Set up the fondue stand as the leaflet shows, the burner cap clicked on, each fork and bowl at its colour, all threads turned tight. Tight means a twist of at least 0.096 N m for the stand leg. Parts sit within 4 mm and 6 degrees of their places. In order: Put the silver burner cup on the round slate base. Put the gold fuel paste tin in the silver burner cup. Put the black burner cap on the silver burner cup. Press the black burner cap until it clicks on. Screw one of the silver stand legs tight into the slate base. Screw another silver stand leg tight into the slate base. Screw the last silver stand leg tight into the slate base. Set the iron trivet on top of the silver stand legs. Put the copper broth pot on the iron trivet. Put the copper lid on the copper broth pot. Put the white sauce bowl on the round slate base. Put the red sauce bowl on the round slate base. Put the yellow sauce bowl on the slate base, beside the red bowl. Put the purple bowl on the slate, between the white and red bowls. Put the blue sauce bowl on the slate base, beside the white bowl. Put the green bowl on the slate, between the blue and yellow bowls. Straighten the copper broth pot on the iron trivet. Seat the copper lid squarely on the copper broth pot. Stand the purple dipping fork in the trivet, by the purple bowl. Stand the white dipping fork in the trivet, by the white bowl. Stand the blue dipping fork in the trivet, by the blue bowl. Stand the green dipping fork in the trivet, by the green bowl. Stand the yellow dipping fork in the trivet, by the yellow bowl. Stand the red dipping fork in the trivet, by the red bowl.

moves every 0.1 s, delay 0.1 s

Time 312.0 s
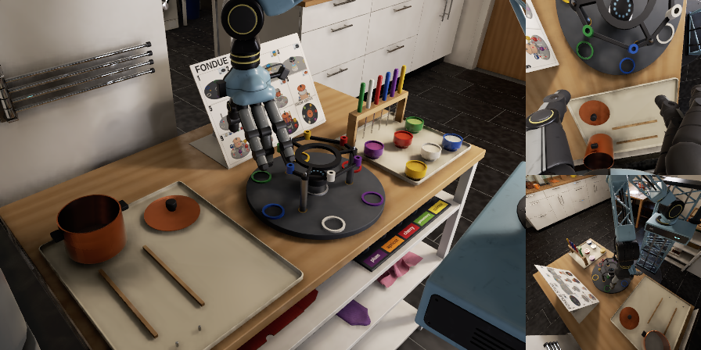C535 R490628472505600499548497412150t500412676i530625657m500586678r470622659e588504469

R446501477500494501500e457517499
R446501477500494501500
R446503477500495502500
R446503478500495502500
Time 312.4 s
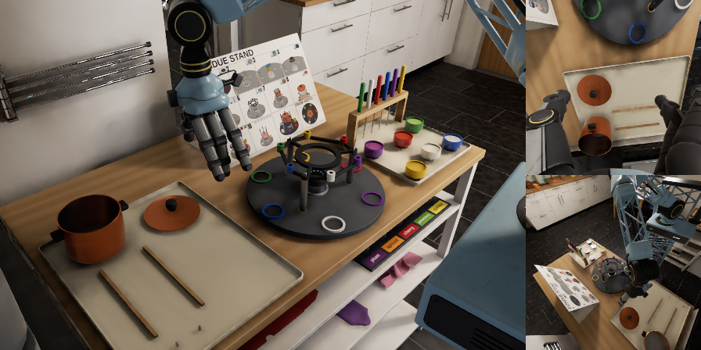C535 R466629462504600499555497417150t500412676i530625657m500586678r470622659e568511468

R446504478500494501500e456522492
R447505478500494501500e456523490
R447507478500495502500e456522486
R447507478501495502500e456523483
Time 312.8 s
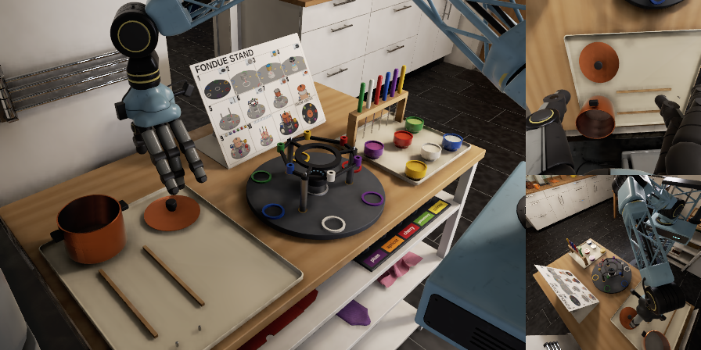C535 R442631452503600498562497422150t500412676i530625657m500586678r470622659e548521463

R447509478501494502500e456526481
R448512479500494501500e456529479
R451514480500495501500e458529477
R461518484501496502500e467525480
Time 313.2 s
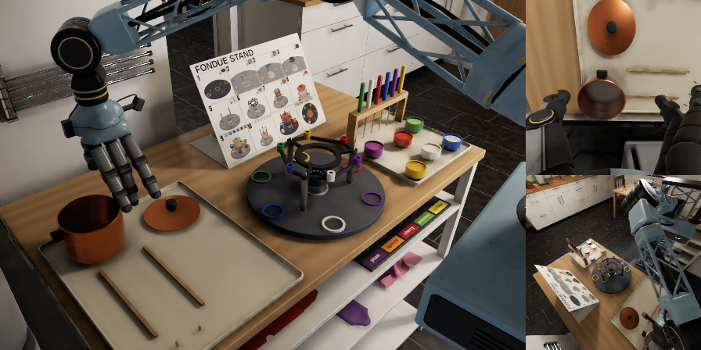C535 R419636443503600498568497427150t500412676i530625657m500586678r470622659e528534454

R474520489e478520486
R487519496e489515494
R496517500
R501512501500499501500
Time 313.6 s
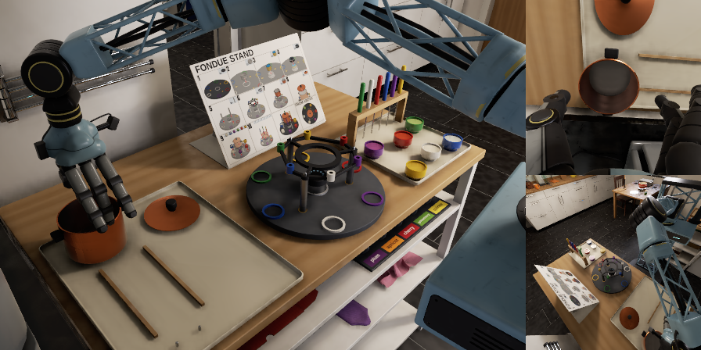C535 R412644440502600499570498428150t500412676i530625657m500586678r470622659e521542450

R501506501
hold
hold
hold
